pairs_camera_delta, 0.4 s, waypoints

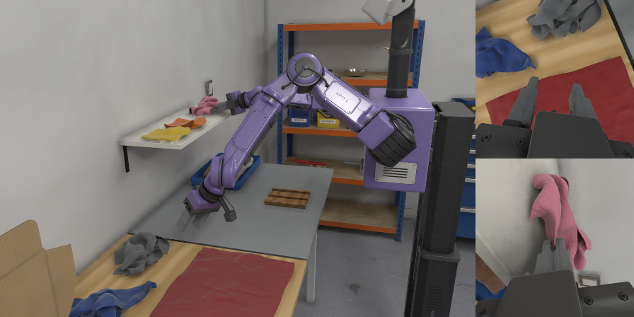R -90 -222 1793, -85 15 51, -28 -94 -18, 5. L -137 186 1158, -48 72 49, 70 -2 71, 45. Base. Camera 732, -3 -95 -32

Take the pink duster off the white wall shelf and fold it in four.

R: position x=+0 y=+0 z=+0 rotation rx=+0.1 ry=+0.0 rz=+0.1 grip=-5 | base forward=+0 left=+0 turn_left=+0.0
